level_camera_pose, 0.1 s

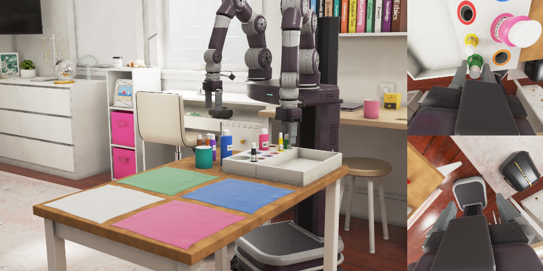R 40 305 2237, 0 100 0, -40 0 92, 94. L 311 382 1857, -1 100 0, -55 0 83, 37. Base. Camera 465, 0 19 98, 100 2 0
R510576809500600500460500592094 L578595714499600500445500583037 B500500500

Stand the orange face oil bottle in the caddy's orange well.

L578592714499600499445500583037
